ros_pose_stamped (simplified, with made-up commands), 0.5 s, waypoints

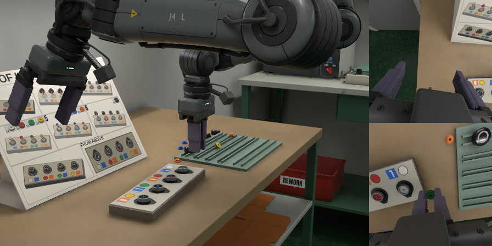R 247 -141 72, 0 0 -100, 0 -100 0, 17. L 326 295 228, 42 11 -90, -12 -98 -18, 94. Base. Camera -308 916 430, 47 -85 -24, -87 -49 0
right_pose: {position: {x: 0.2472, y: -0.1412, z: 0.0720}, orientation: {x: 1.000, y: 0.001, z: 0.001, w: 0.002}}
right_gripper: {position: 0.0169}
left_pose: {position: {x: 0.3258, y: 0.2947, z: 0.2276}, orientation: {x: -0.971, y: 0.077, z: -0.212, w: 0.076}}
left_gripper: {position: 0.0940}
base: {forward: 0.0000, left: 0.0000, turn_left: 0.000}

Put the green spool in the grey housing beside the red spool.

right_pose: {position: {x: 0.2425, y: 0.0077, z: 0.0715}, orientation: {x: 1.000, y: 0.001, z: 0.002, w: 0.000}}
right_gripper: {position: 0.0000}
left_pose: {position: {x: 0.3259, y: 0.2946, z: 0.2276}, orientation: {x: -0.972, y: 0.076, z: -0.211, w: 0.075}}
base: {forward: -0.0002, left: -0.0002, turn_left: 0.000}
